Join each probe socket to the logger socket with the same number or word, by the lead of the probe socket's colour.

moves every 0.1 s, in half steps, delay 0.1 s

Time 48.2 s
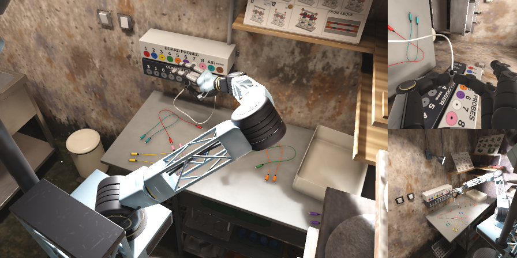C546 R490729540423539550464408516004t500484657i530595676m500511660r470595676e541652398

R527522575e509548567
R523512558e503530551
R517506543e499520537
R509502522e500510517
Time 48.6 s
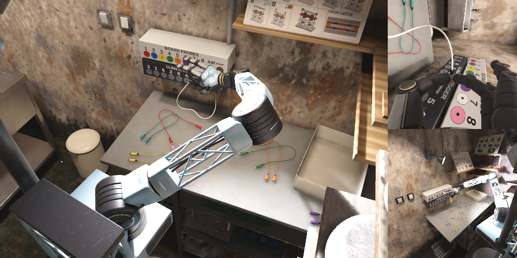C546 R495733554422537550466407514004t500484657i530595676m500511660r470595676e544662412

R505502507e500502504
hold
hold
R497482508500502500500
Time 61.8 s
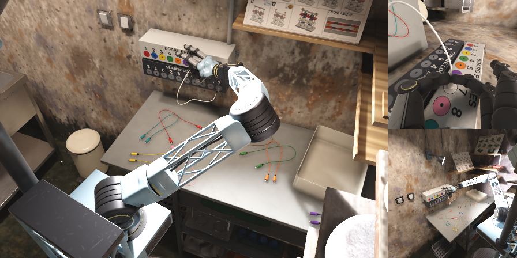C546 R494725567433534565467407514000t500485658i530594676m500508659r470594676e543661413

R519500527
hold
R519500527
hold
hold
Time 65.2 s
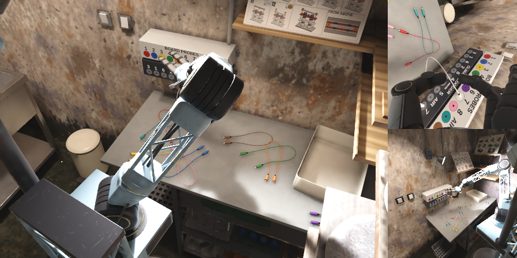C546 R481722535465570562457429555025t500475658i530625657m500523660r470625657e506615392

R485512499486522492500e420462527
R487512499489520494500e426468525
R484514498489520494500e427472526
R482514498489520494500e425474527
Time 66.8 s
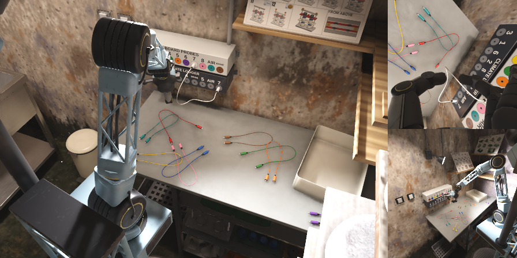C546 R470734534506588547492453588025t500475658i530625657m500523660r470625657e457600412

R482518498493526498500e478504526
R482518498493526498500e484506525
R483518500493526498500e487508528
R478524500491534499500e483512539
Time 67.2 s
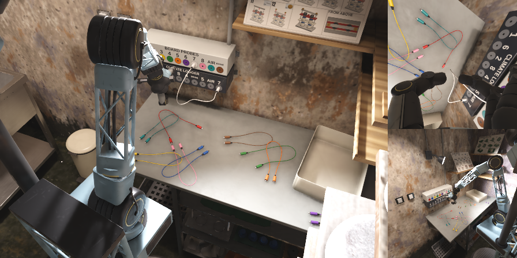C546 R466738534515590540508458590025t500475658i530625657m500523660r470625657e453600417

R470530501489542500500
R468534500490546502500
R463540499489554504500
R459548499488566507500
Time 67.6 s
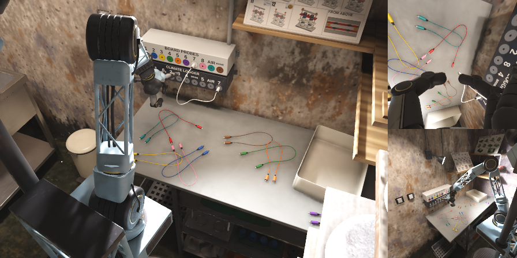C546 R461744533524593528534464587025t500475658i530625657m500523660r470625657e449603426

R452556499488574507500
R450558498488576509500
R452556497492574512500
R454556497494574513500
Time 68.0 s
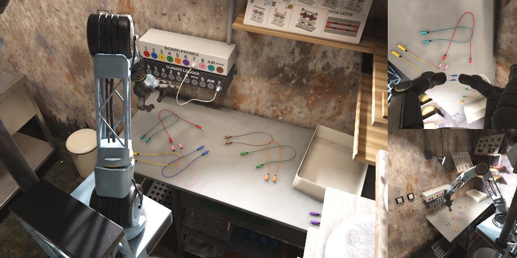C546 R452755532528596506574474561025t500475658i530625657m500523660r470625657e444611442

R454558497497576514500
R454560497498576516500
R454560498501574514500
R456560498503574514500
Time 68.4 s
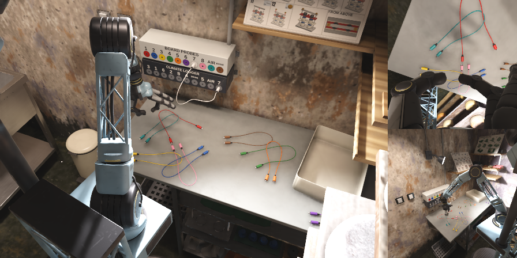C546 R442767531518598490598483513025t500475658i530625657m500523660r470625657e441619455

R452558497505574513500
R453552495507576512500
R462548496508564510500
R471546498507544508500
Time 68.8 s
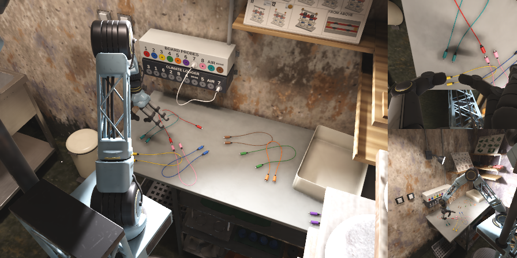C546 R432779531503599488591492459025t500475658i530625657m500523660r470625657e438625461

R487546499504522505500
R496542500503508501500
R499528498
R499512498
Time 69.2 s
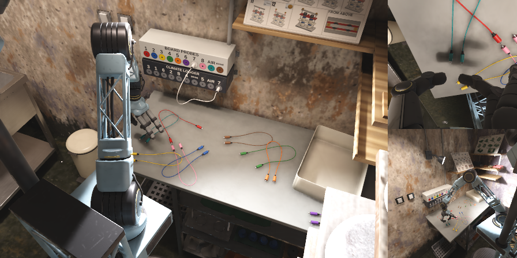C546 R428789531498600491580496440025t500475658i530625657m500523660r470625657e437629465

hold
hold
hold
R500500500
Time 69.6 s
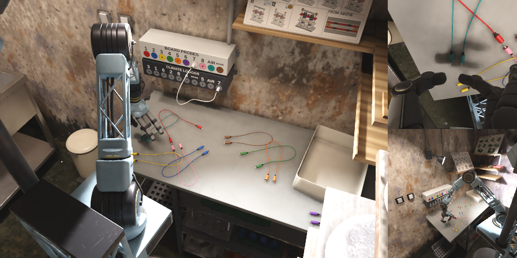C546 R428790530498600491580497440025t500475658i530625657m500523660r470625657e437629466

hold
R510510513502502499500
R522526530507502495500
R529548540509504495500
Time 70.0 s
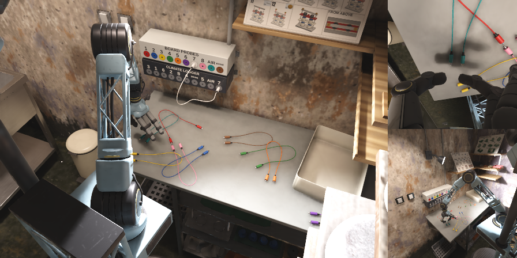C546 R428791531498600492580497440025t500475658i530625657m500523660r470625657e437630467

R528564538509504495500
R521574526507502495500
R511578511505500496500
R495562491
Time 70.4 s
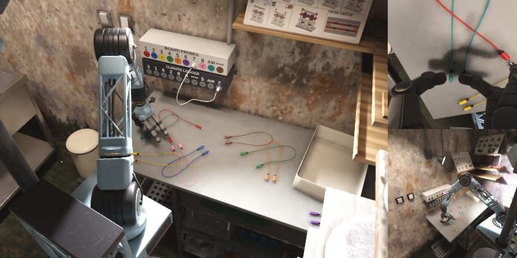C546 R434803539501600497579497438025t500475658i530625657m500523660r470625657e436639475

R483534479e491512510
R482510475
R485502478
R489504487
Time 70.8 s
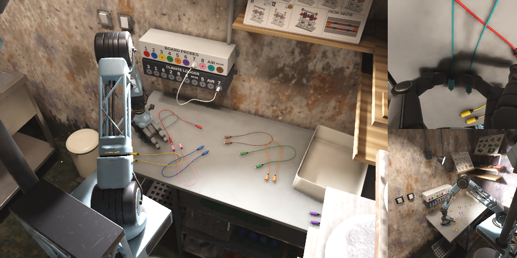C546 R432812536502600498579497438025t500475658i530625657m500523660r470625657e434643478

R495506493
R499506498m500499501
Rm500500501
Rt500503500m500497500
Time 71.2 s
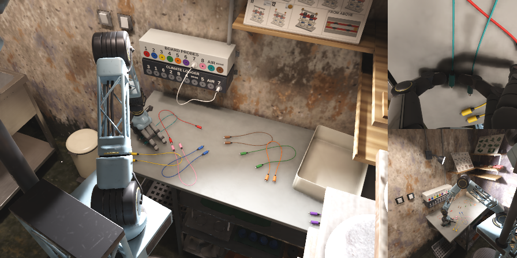C546 R430812534503600498579497438024t500475658i530625657m500523660r470625657e432642478

R502504499t500504500m500495500
hold
Rt500503500m500495500
Rt500503501m500496501
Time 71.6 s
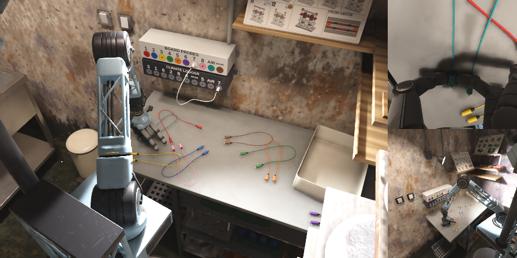C546 R430812534502600498579497438017t500478657i530625657m500518660r470625657e432643478

Rm500495500
Rt500503501m500495500
Rt500504500m500495500
Rt500500499m500498499
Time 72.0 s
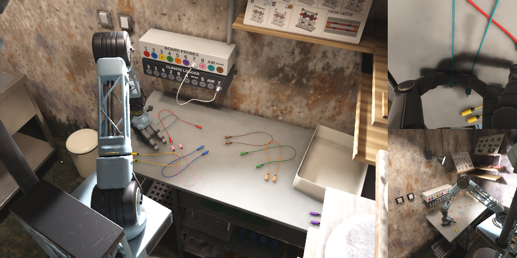C546 R430812534502600498579497438010t500481658i530625657m500514660r470625657e432643478

Rt500507496i500495504m500487492r500495504
Rt500513492i500493506m500477484r500493506
Rt500517490i500493506m500473481r500493506
Ri500492506r500492506
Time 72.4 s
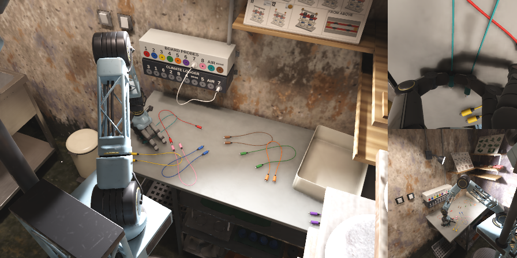C546 R430812534503600498579497438006t500482657i530621660m500511659r470621660e432643478

Rt500518490i500492506m500474483r500492506
Ri500492506r500492506
Ri500492505r500492505
Ri500492505m500473482r500492505
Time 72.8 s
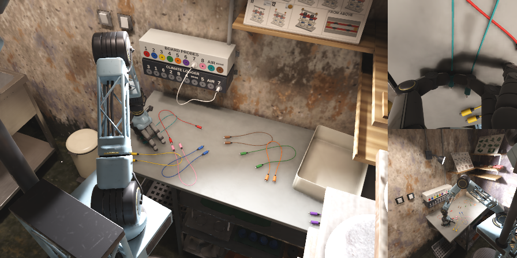C546 R431812534503600497579496438005t500483657i530615665m500511659r470615665e432643478

hold
Ri500492505m500473481r500492505
hold
R498502501
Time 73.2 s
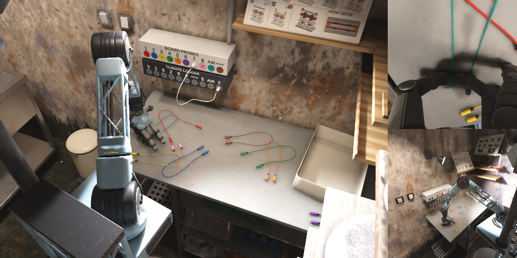C546 R431812534504600497579495438004t500484657i530612667m500511659r470612666e431643478

R498494501
R498482501i500492505r500492505
R498464501i500492505r500492505
R500448500503498503500t500514491i500492505m500476484r500492505
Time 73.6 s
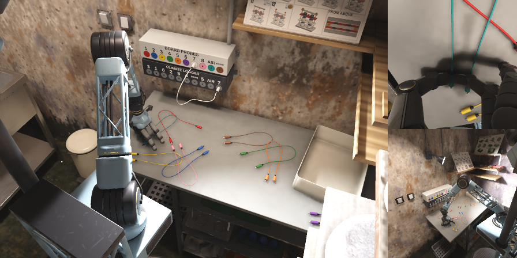C546 R430811534503600497579496438005t500484657i530606670m500511659r470606670e431642477

R504436505501480502500t500511494i500491504m500481489r500491504
R507434508500458500500t500508496i500491504m500486493r500491504
R511442511500440500500m500486492
R511452511500428500500t500510494i500496502m500483489r500496502
